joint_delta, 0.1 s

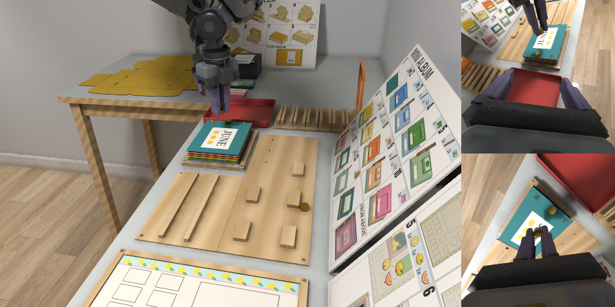R joints 30 30 -79 98 -68 -52 -137, 262 -106 101, 0 0 -100, 99 16 0, 17. L joints 16 29 -48 70 -59 8 143, 325 57 107, -13 -82 -55, -82 41 -40, 94. Torso joints 773. Base. Camera -50 -876 463, 34 79 -52, 90 -43 -5

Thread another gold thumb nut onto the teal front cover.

R548442444471484515351493 L501499499497500501499500 T501 B500500500
